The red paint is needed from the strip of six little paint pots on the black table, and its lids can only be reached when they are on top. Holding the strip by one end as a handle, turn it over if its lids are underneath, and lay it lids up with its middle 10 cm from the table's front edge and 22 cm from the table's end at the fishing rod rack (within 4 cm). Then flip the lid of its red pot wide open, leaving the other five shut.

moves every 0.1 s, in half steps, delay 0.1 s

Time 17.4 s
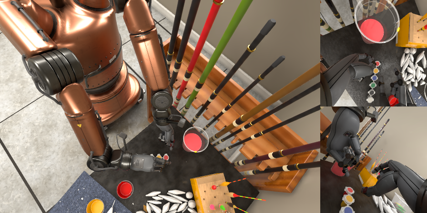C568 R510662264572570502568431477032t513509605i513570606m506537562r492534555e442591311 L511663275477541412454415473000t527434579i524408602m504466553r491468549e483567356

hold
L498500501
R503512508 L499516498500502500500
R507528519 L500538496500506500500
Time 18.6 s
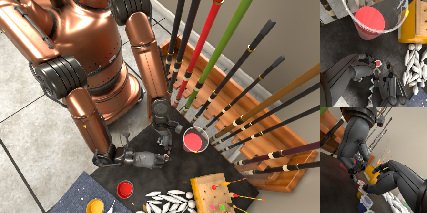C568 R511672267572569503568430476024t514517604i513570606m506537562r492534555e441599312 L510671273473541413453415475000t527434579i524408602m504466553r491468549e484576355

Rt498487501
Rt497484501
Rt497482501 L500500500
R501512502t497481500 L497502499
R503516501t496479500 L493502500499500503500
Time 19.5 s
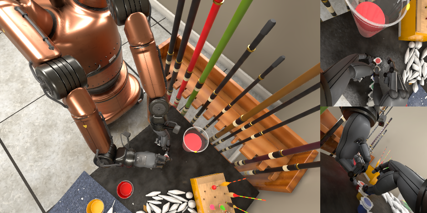C568 R512671267573569503567430477026t514515604i513570606m506537562r492534555e441600312 L507671272473540413454415475000t527434579i524408602m504466553r491468549e483576354

Rt495474498 L497502495
Rt495472498
Rt495472497
hold
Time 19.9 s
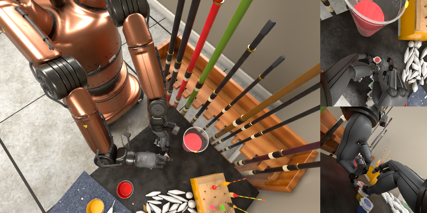C568 R513671267573569503567430477026t513515604i513570606m506537562r492534555e441600312 L507671272473540413454415475000t527434579i524408602m504466553r491468549e482577354

hold
Rt496474496
Rt496476497
Rt497479497 L502502496
Rt497481498
Rt497483498 Li500500501
Rt498484499
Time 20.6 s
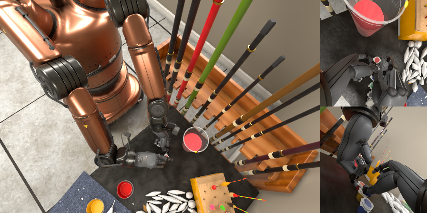C568 R513671267572569503567430477026t513515602i513570606m506537562r492534555e441600312 L507671272473540413454415475000t527434579i524408602m504466553r491468549e482577354

hold
Li500502500
Li500503501
L502500496i500501500
L502498496
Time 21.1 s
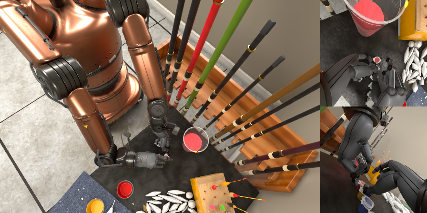C568 R513672267572569503568430477024t514517601i513570606m506537562r492534555e441600312 L507671272473540413454415475000t527434579i524407602m504466553r491468549e482577354

L501496497i501500500
Li501501500
L501498497
L501498497
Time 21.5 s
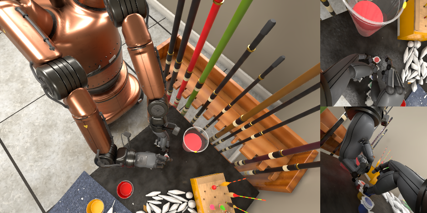C568 R513672267572569503568430477024t514517601i513570606m506537562r492534555e441600312 L507671271473540413454415475000t527434579i524406601m504466553r491468549e482577354

Li501504501
Rt498482500 L500498500
L500496500i500505502
L501496497i500504502
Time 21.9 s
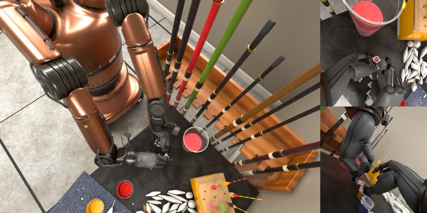C568 R513672267572569503568430477024t514517601i513570606m506537562r492534555e441600312 L507670271473540413454415475000t527434579i525405601m504466553r491468549e482576354

L501496497i500505502
L499496498i500507503
L499496498
Li500508503
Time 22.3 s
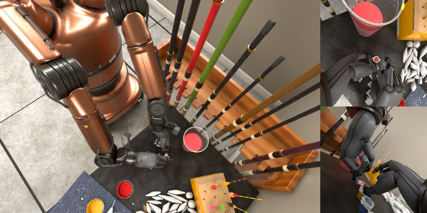C568 R513672267572569503568430477025t514516601i513570606m506537562r492534555e441600312 L507670271473540413454415475000t527434579i525404600m504466553r491468549e482576354

L501494497
Li500509503
L498496497i499510504
L496500498i498510503
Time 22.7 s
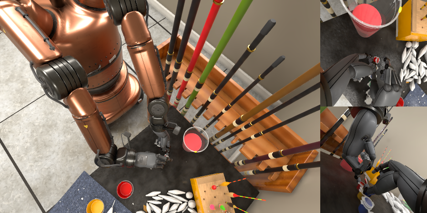C568 R513672267572569503568430477025t514516601i513570606m506537562r492534555e441600312 L507669271473540413454415475000t527434579i526406601m504466553r491468549e481575354

L496500498
L496498498i497508502
hold
Rt499482500 L495500496
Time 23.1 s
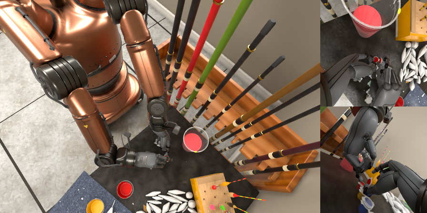C568 R513672267572569503568430477025t513516601i513570606m506537562r492534555e441600312 L507668271473540413453415475000t527434579i524411603m504466553r491468549e481574354

hold
L499502498i500498500
Li501494498
L503500501i501493498
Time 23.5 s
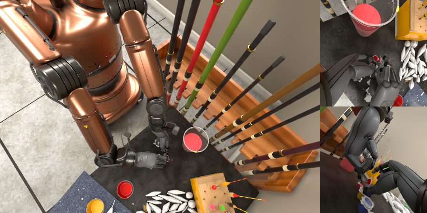C568 R513672267572569503568430477025t514516601i513570606m506537562r492534555e441600312 L506668271473540413454415475000t527434579i523413604m504466553r491468549e481574353

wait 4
Li500498499
hold
Li500497499
L502502499
Rt499482500
Li501497499
hold
L501502502
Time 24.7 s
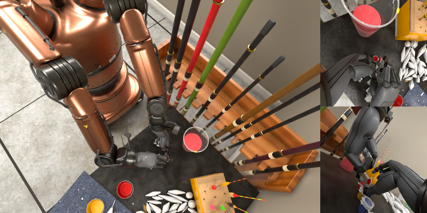C568 R513672267572569503568430477025t514516601i513570606m506537562r492534555e441600312 L507668271473540413454415475000t527434579i524409602m504466553r491468549e481574354

hold
L501500502i500499499
L500498504
L502498506
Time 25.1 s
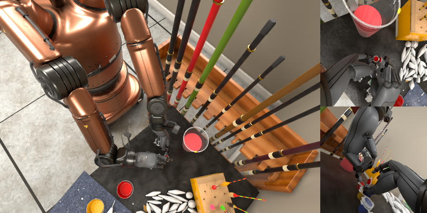C568 R513672267572569503568430477025t514516601i513570606m506537562r492534555e441600312 L507668272473540413454415475000t527434579i525407602m504466553r491468549e482573354

L502498506i500501501
L504500510
L502500511
L500500507
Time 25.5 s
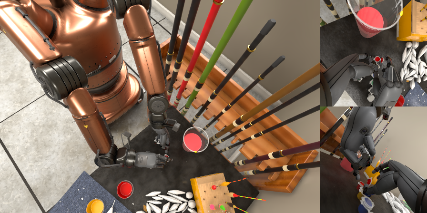C568 R513672267572569503568430477025t514516601i513570606m506537562r492534555e441600312 L507667274473540413454415475000t527434579i525407602m504466553r491468549e484571355

hold
L502502499
hold
Rt500482500
R496508505 L507492503
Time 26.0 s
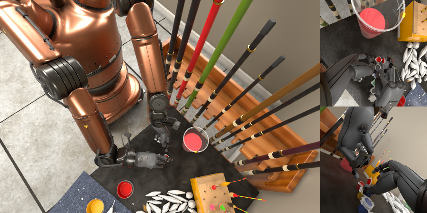C568 R513672267572569503568430477025t514516601i513570606m506537562r492534555e441600312 L507667275473540413454415475000t527434579i525407602m504466553r491468549e485571356

R495494503 L517480508502500499500
R500482504 L522468512
R507478507500502500500t499488500 L519458512
R519482507499508498500 L511458507
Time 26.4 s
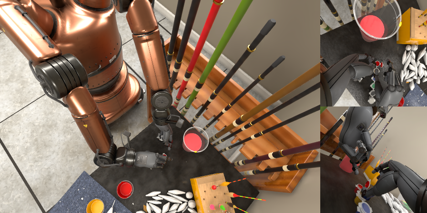C568 R513670267572570503568431476036t514505601i513570606m506537562r492534555e442597312 L510663276473541413453415475000t527434579i525407602m504466553r491468549e485567357

R529492505499514498500t499506502 L505462504499502498500
R527496495501518497500t500510503 L500474500
R519498481501522497500t500509502 L500490500500500500500
R508498471499524498500t500505501
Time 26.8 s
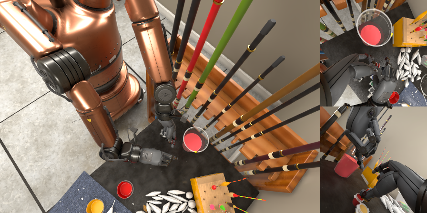C568 R518667268573569496565430470037t513504603i513570606m506537562r492534555e444594314 L512655277472541413453415476000t527434579i525407602m504466553r491468549e484561359

R501498468499524498500
R499504468499520498500
R499512472501516497500
R498506482501510497500
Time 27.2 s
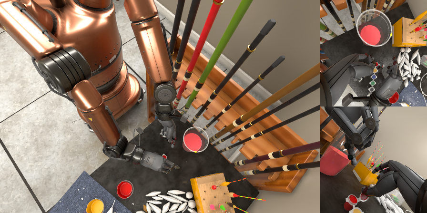C568 R519668260572567483558429460032t513509604i513570606m506537562r492534555e444595314 L512655277472541413453415475000t527434579i525407602m504466553r491468549e484561359

R498492494
R500478500
R501470502
R500476500
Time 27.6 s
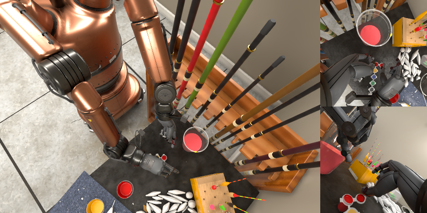C568 R519667258572567480555428457032t513509604i513570606m506537562r492534555e444595314 L512655277472541413453415475000t527434579i525407602m504466553r491468549e484561359

hold
hold
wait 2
L498498501
L498496501e492496498
